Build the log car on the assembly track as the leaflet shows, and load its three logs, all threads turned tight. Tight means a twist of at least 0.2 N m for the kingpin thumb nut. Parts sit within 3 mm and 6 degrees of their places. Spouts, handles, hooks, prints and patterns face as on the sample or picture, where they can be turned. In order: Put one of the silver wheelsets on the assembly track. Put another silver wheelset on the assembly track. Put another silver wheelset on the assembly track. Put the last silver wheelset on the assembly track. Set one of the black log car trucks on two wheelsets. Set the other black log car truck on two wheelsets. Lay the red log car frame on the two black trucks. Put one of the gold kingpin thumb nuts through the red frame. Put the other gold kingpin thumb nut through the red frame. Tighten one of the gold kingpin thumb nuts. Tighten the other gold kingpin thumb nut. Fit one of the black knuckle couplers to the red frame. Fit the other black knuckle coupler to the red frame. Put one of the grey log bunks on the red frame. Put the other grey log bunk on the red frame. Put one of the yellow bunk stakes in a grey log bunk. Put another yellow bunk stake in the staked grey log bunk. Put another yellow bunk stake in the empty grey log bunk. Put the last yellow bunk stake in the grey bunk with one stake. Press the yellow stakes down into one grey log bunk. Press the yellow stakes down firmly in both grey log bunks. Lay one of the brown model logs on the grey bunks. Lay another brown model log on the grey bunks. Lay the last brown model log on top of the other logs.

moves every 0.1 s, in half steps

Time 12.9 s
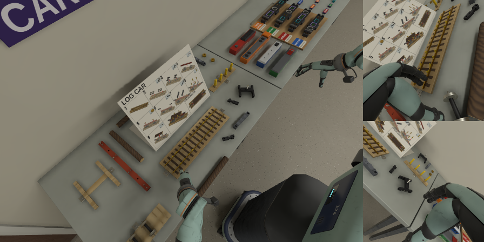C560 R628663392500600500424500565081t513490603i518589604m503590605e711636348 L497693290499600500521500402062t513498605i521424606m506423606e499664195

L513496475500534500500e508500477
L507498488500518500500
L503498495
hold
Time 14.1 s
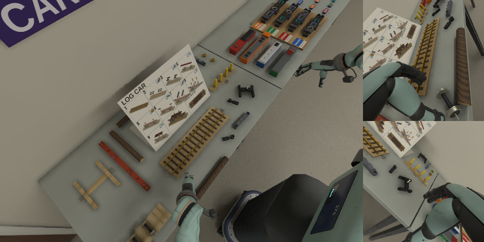C560 R628663392500600500424500565081t513490603i518589604m503590605e711636348 L499693287499600500505500400064t513499605i520422605m506422606e500664192

L501514498498504499500
L501530498499506497500
L501544498501506498500
L501550498t500498500i500503500m500502499
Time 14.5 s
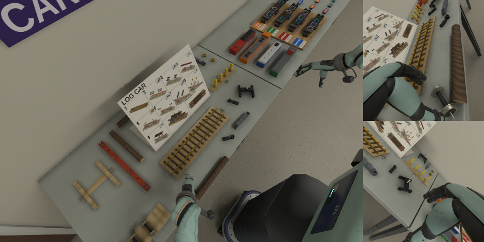C560 R628663392500600500424500565081t513490603i518589604m503590605e711636348 L499699287501600500501500400064t513499605i520422605m506422606e502667192

L502544496i500502500m500501499
L502530496t500492500i500504500m500503499
L501514498t500499500i500501500m500501500
Lt500495500i500503500m500504500
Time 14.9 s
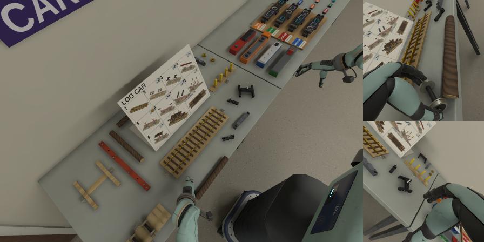C560 R628663392500600500424500565081t513490603i518589604m503590605e711636348 L499707287501600500501500400057t513495605i520426605m506425605e504672191

Lt500502500i500499500m500500501
Lt500499500i500503500m500502500
Lt500496500i500505500m500505500
Lt500496500m500505500
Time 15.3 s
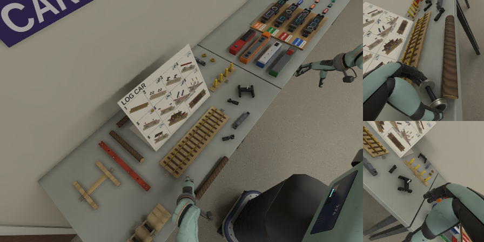C560 R628663392500600500424500565081t513490603i518589604m503590605e711636348 L499707287500600500501500400053t513494605i520428605m506428605e504672191

Lt500496500i500505500m500505500
Lt500497500i500501500m500501500
Lt500491500i500504500m500503500
Lt501485499i499506500m500505499
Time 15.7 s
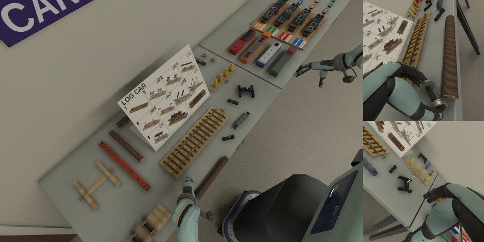C560 R628663392500600500424500565081t513490603i518589604m503590605e711636348 L499707287500600500501500400052t513494605i520430605m506429605e504672191

hold
Lt501485499i499507500m499507499
hold
Lt500486499i500508500m500507499
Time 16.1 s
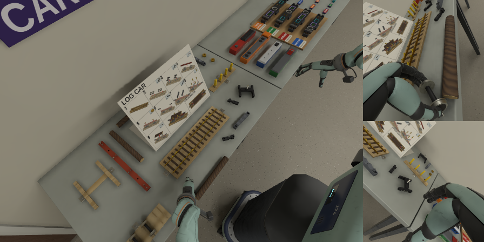C560 R628663392500600500424500565081t513490603i518589604m503590605e711636348 L499707287500600500501500400049t513491605i520430606m505430605e504672191

Li500508499
hold
L499494497
L501478498
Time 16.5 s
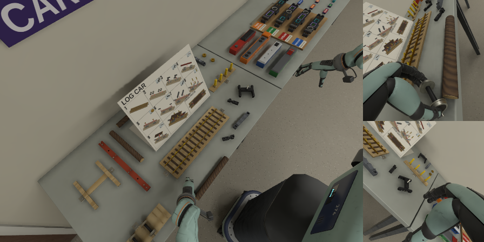C560 R628663392500600500424500565081t513490603i518589604m503590605e711636348 L499707287500600500501500400048t513492605i520431605m506431605e504671191

L503462499
L503458506500498500500
L507464517500494500500
L517476541500488500500
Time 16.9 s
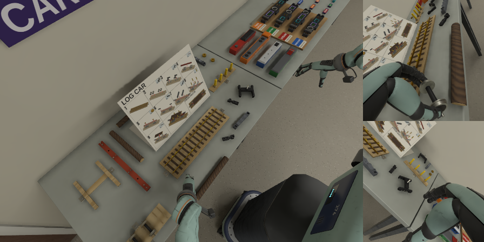C560 R628663392500600500424500565081t513490603i518589604m503590605e711636348 L500699289500600500503500400048t513492605i520431605m506431605e501667194

L525488565500482500500e488520570
L530494584500476500500e492528593
L534494595500472500500
L536492598502472501500t502486499
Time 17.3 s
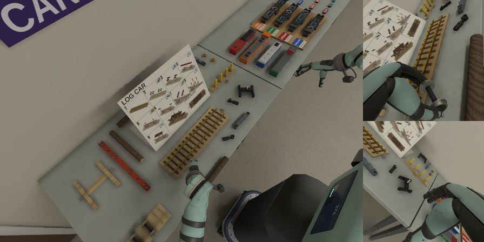C560 R628663392500600500424500565081t513490603i518589604m503590605e711635348 L505698306501600499521499402048t512492605i520431605m506431605e499671213

L538492599502472501500
L538492599502470501500
L536492598502470501500
L536494598502472501500
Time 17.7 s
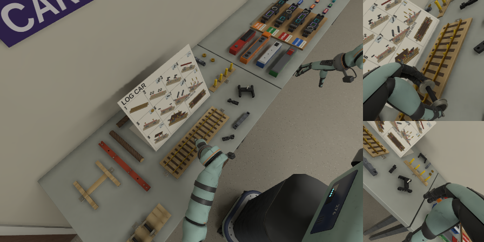C560 R628663392500600500424500565081t513490603i518589604m503590605e711635348 L513697329501600499542499409048t513492605i520431605m506431605e502672239

L536494598502472501500
L536492598502472501500
L537492597502472501500
L537494597502470501500
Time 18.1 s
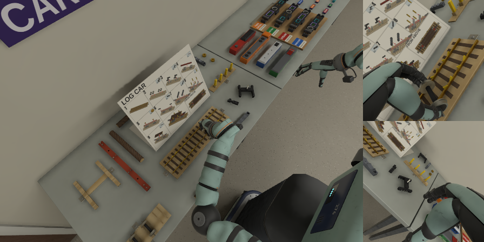C560 R628663392500600500424500565081t513490603i518589604m503590605e711635348 L520696349501600499558499418048t513492605i520431605m506431605e513668263

L534494595502472501500
L531494579502476501500
L524496562502482501500
L514502537502488501500
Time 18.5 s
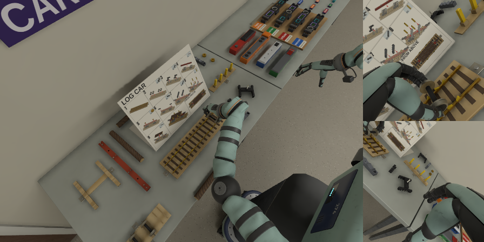C560 R628663392500600500424500565081t513490603i518589604m503590605e711635348 L528696370500600499574499432048t514492605i520431605m506431605e529660281

L506508514
L501508503503498499500
hold
hold
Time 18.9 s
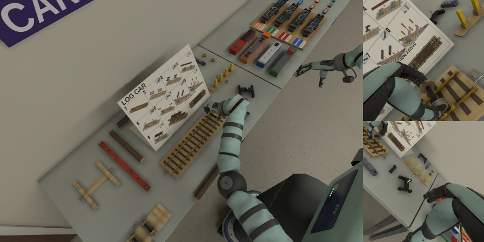C560 R628663392500600500424500565081t513490603i518589604m503590605e711635348 L529698372501600500576499435048t514492605i520431605m506431605e532659283

hold
L498498495498502499500
L497502494496504498500
L498510495
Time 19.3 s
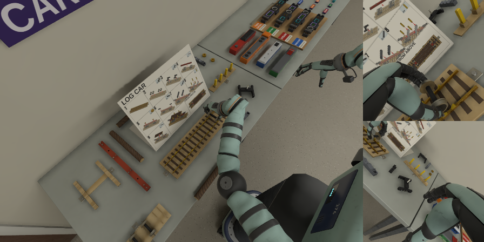C560 R628663392500600500424500565081t513490603i518589604m503590605e711635348 L528698372501600498575498433048t514492605i520431605m506431605e532659283

L500516496
L500518496
L500518496
L501508498
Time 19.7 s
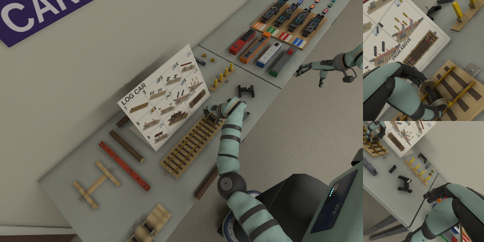C560 R628663392500600500424500565081t513490603i518589604m503590605e711635348 L528703372501600498574498433048t514492605i520431605m506431605e533661282

hold
L500498496
Lt500485498
Lt500489499i499505500m500505499
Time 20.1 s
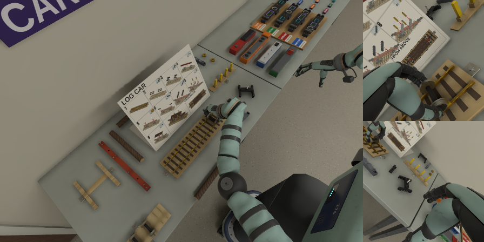C560 R628663392500600500424500565081t513490603i518589604m503590605e711635348 L528703372502600498574498433049t514492605i520431605m506431605e533661282

Lt500496500i500502500m500502500
Lt500501500i500499500m500499500
Lt500501500i500499500m500499500
Lt500502500i500498500m500498500
Lt500502500i500498500m500498500
Lt500505500i500495500m500495500
L501496498t499505500
Lt499503500
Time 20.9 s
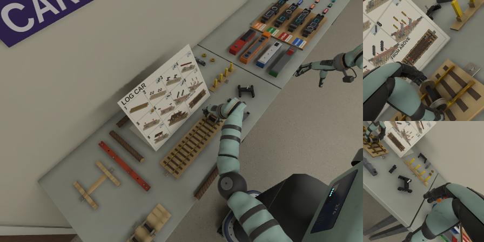C560 R628663392500600500424500565081t513490603i518589604m503590605e711635348 L528703372502600498574498433059t514497605i520425605m506425605e533661282

hold
L500494496t499499500m499499500
L500478496
L498466495t500501500i500498500m500498500
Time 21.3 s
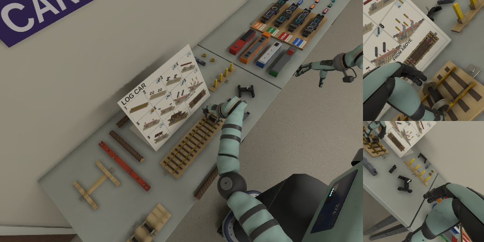C560 R628663392500600500424500565081t513490603i518589604m503590605e711635348 L528700372502600498574498433061t513498605i520424605m505424605e532661282

L493470483m500498500
L484480467
L468488445
L456492425e439530441
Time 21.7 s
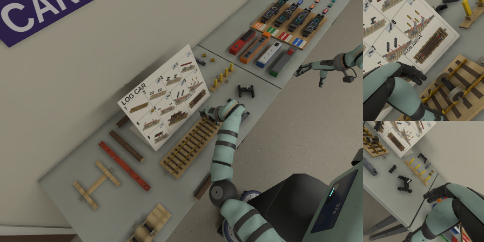C560 R628663392500600500424500565081t513490603i518589604m503590605e711635348 L523697363501600499574498433064t513499605i520422605m505422605e525664277

L449494412e435530430
L446492406e439530423
L447492404500498500500e445526419
L447492404
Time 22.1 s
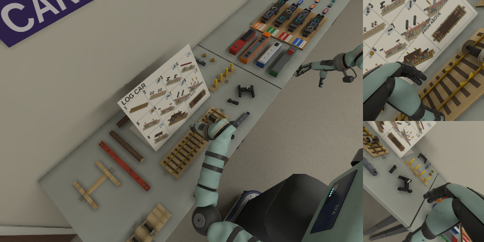C560 R628663392500600500424500565081t513490603i518589604m503590605e711636348 L513696346501600500575499434064t513499605i520422605m505422605e512670260

L446492406
L444494405
L444494405
L444492405
